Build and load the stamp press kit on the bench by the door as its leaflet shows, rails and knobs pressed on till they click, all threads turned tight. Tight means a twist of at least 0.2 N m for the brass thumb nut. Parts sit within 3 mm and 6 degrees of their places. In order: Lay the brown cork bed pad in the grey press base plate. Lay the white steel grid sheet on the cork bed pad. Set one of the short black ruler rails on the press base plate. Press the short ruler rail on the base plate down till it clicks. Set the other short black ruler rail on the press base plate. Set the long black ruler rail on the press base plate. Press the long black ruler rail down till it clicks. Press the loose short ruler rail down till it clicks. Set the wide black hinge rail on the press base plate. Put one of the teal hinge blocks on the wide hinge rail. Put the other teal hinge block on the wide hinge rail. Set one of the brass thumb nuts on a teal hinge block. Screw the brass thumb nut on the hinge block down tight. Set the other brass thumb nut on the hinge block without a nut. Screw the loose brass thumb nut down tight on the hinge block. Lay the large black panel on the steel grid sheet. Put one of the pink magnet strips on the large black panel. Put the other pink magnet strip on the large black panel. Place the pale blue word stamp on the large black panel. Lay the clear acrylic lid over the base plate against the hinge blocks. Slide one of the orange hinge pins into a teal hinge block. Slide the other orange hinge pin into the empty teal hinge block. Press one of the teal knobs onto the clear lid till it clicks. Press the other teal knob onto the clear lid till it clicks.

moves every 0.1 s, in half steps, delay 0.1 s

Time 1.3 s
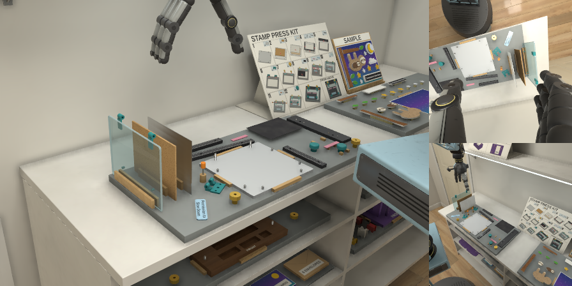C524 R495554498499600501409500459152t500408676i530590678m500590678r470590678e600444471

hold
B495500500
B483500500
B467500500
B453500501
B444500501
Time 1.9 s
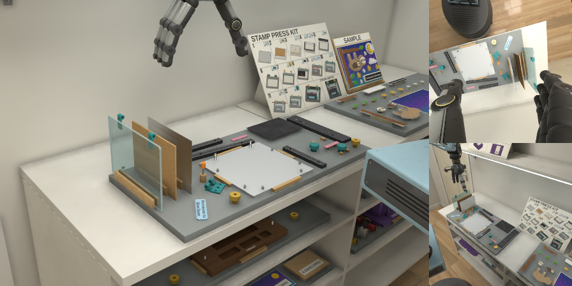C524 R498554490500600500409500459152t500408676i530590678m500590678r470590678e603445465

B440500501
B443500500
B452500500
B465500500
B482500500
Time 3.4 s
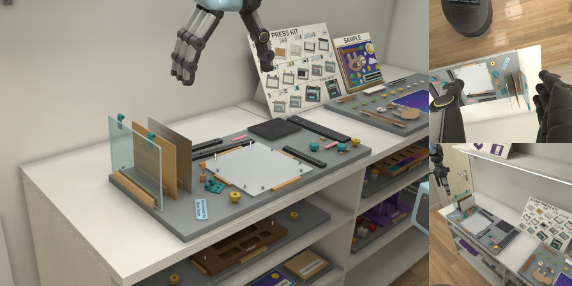C524 R509554464499600501410499457151t500412676i530586679m500586679r470586679e615445437

R446504537497488504500t500510499i500490499m500490499r500490499
R439502542497486504500t500508499i500489499m500489499r500489499
R435502545497486504500t500507500i500489500m500489500r500489500
R435504543497486506500t500506500i500489500m500489500r500489500
R437512542497486506500t500507500i500489500m500489500r500489500
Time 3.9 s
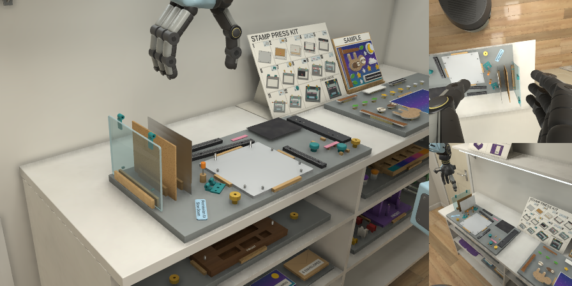C524 R494555474496600497415495448121t500424676i530569678m500569678r470569678e605451446

R441520540499486506500t500507500i500489500m500489500r500489500
R446538537499488504500t500508499i500489500m500489500r500489500
R454548530499490504500t500509499i500488500m500488500r500488500
R463560525499492504500t500509500i500488500m500488500r500488500
R470566520499492504500t500510500i500488500m500488500r500488500
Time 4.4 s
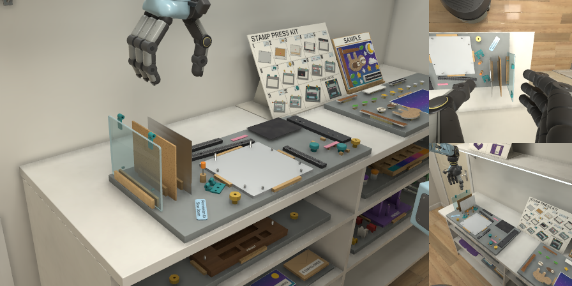C524 R480563483493600494421491439094t500435676i530553678m500553678r470553678e593461456

R474572517499494504500t500510500i500488500m500488500r500488500
R474572517499494504500t500511500i500488500m500488500r500488500
R476566517t500510500i500488500m500488500r500488500
R480558515498496502500t500510500i500488500m500488500r500488500
R487544510498496502500t500511500i500488500m500488500r500488500
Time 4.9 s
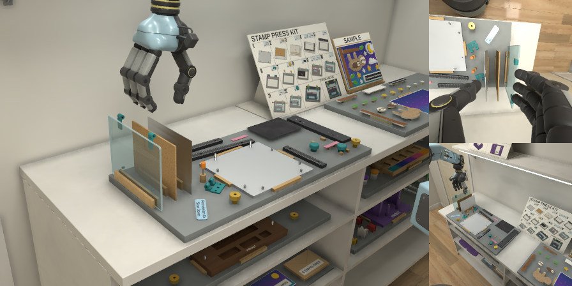C524 R474581487491599492424489436063t500448676i530535678m500535678r470535678e585471464

R493532507t500512500i500488500m500488500r500488500
R496516502t500512500i500488500m500488500r500488500
Rt500512500i500494500m500494500r500494500
R500500500t500512500i500495500m500495500r500495500
Rt500512500i500496500m500496500r500496500
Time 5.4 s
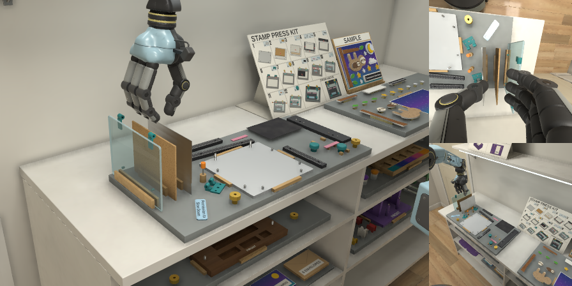C524 R472586488491599491426487434035t500462676i530521678m500521678r470521678e582475466

Rt500513500
R500502500t500512500
Rt500507498i500495499m500495499r500495499
Rt500501500i500499500m500499500r500499500
R502500500t500502500
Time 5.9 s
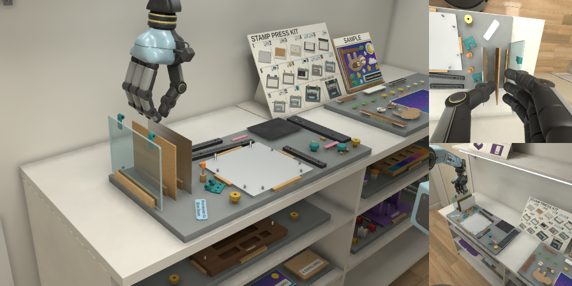C524 R472587489491599491425487435014t500479676i530516678m500516678r470516678e582475467

R502502500t500506498i500498499m500498499r500498499
Rt500514495i500494498m500494498r500494498
Rt500501500i500501500m500501500r500501500
R500500500i500503501m500503501r500503501
hold
R500502500
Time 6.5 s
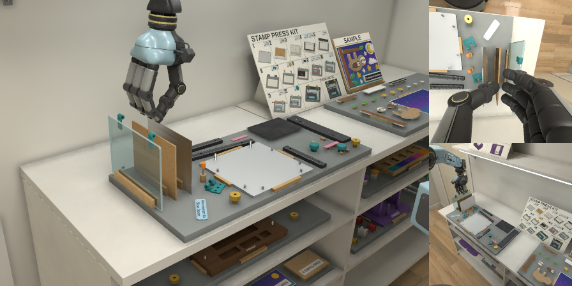C524 R472587489491599491425487435004t500486673i530513677m500513677r470513677e582475467

hold
hold
hold
R502502500
hold
R500502500
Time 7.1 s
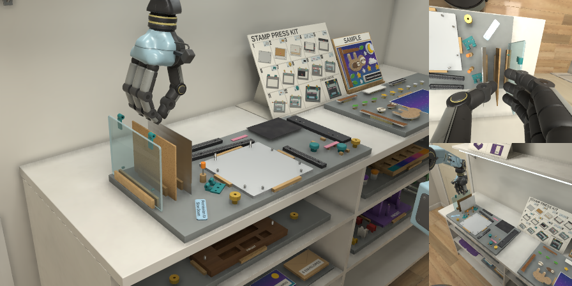C524 R472588488491599491425487435011t500481675i530516678m500516678r470516678e581475467

hold
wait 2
R502502500
hold
R500504500
R500504500
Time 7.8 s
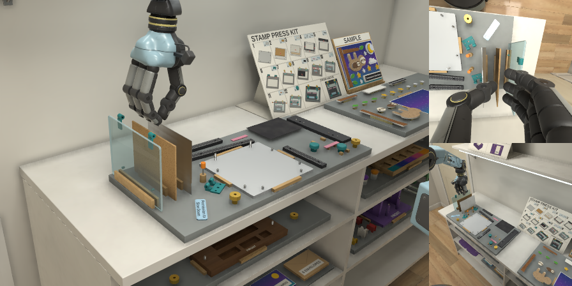C524 R472588488491599491425487435011t500481675i530516678m500516678r470516678e581475467

R500508500
R502510500
R500510500
R500508500
R500504500
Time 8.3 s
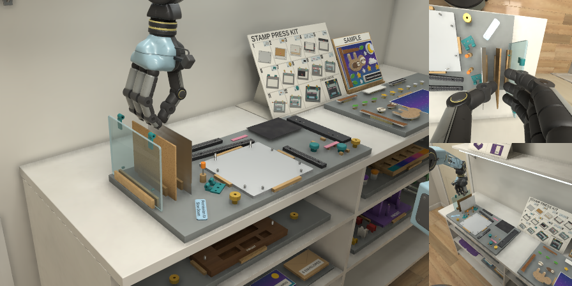C524 R472590488491599491425487435011t500481675i530516678m500516678r470516678e581476467

hold
hold
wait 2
R497508504
R493518509
R489530511502500500500
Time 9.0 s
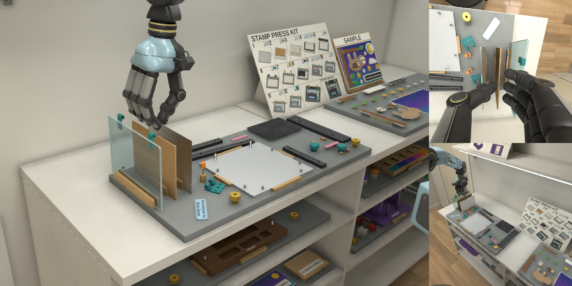C524 R471592489491599491425487435011t500481675i530516678m500516678r470516678e580477467

R489538511502500502500
R493540507
R497538504
R500528500
R502520498
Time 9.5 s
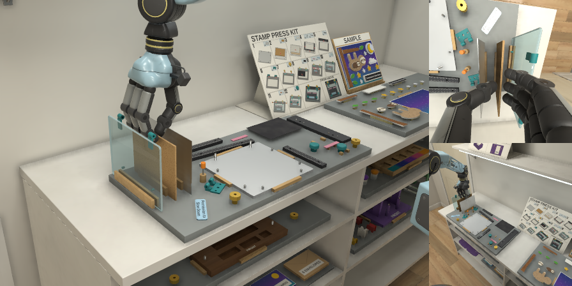C524 R469601491490599492426488434011t500481675i530516678m500516678r470516678e577481469

hold
hold
hold
R500500500
hold
Rt500502500i500497500m500497500r500497500
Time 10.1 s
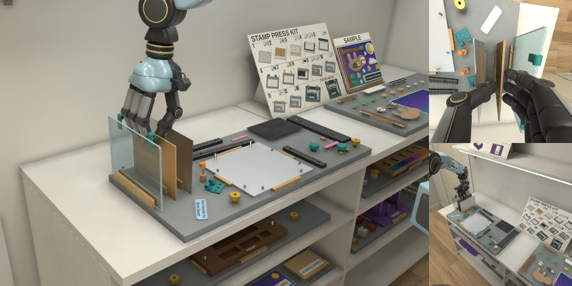C524 R469603491490599492426487434011t500481675i530516678m500516678r470516678e576482470

Rt500504500i500495500m500495500r500495500
hold
Rt500504501i500495500m500495500r500495500
Rt500504501i500495500m500495500r500495500
Rt500504500i500495500m500495500r500495500
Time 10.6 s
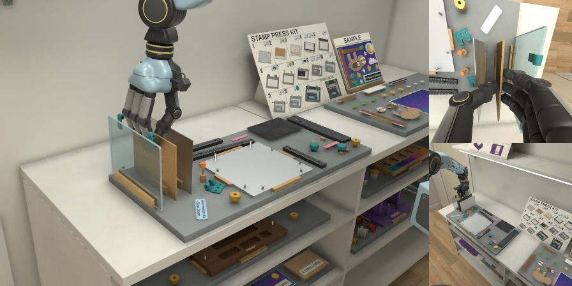C524 R469603491490599492426487434003t500485675i530511678m500511678r470511678e576482470

Rt500504498i500498499m500498499r500498499
Rt500512494i500495497m500495497r500495497
Rt500520489i500491495m500491495r500491495
Rt500521489i500489495m500490495r500490495
Rt500521489i500489495m500489495r500489495
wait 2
R500494500
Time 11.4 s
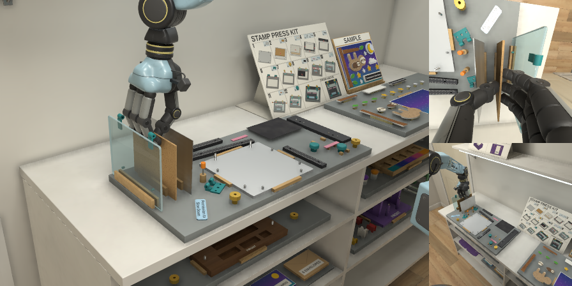C524 R469603491490599492426487434000t500487675i530509678m500509677r470509677e576482470

R500488500
R500476500
R502466500
R502448502
R502432502
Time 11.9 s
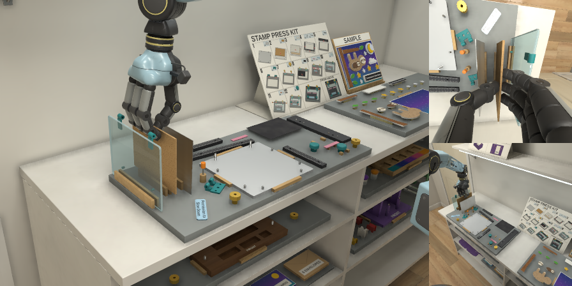C524 R469598491490599492426487434000t500487675i530509677m500509677r470509677e577481469

R500412502
R500402500
R500396500
R506398501500504500500
R523412505500514500500
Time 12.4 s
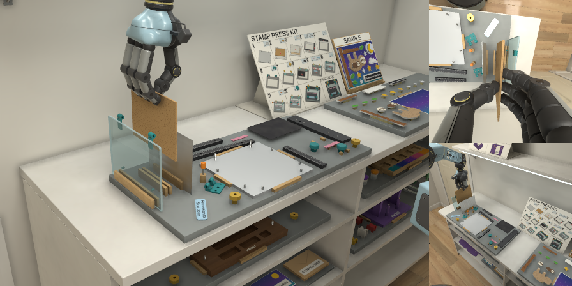C524 R470575491490599493426487434000t500487675i530509677m500509677r470509677e583474466

R543432506500526500500
R570456511500540498500
R590476512500554498500
R605492515500562498500
R609496516500566500500
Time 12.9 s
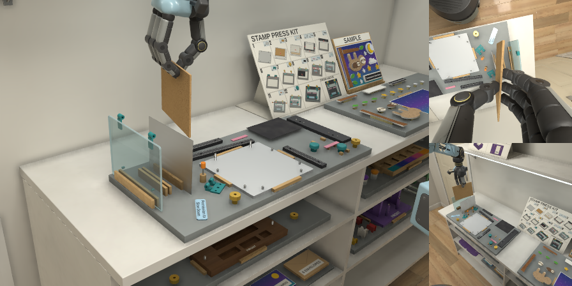C524 R482562493488599496411488456000t500487675i530509677m500509677r470509677e595461459

R611498518500566498500
R611498516500566498500
R611500516500566498500
R611500514500566498500
R609498516500566498500
